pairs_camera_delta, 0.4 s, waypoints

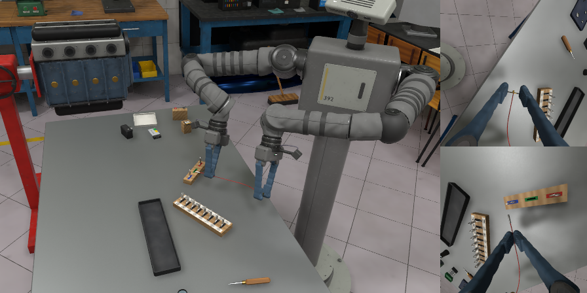R -38 97 1345, -17 96 25, 37 -17 91, 0. L 138 156 1244, -14 97 19, -66 5 -75, 27. Camera 878, 4 -84 -55

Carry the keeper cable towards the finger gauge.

R: position x=-3 y=+0 z=+2 rotation rx=+0.3 ry=-0.7 rz=+0.4 grip=-1 | L: position x=-2 y=+1 z=+4 rotation rx=+0.5 ry=-0.6 rz=+0.1 grip=-6
